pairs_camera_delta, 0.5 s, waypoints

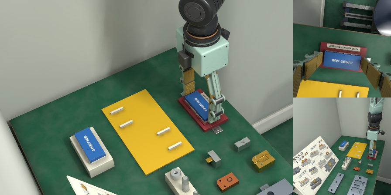R 153 11 1277, 8 68 73, 48 62 -62, 114. Camera 996, -8 -68 -73

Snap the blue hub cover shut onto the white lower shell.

position x=-1 y=-17 z=-18 rotation rx=+0.1 ry=+0.0 rz=+0.0 grip=+12
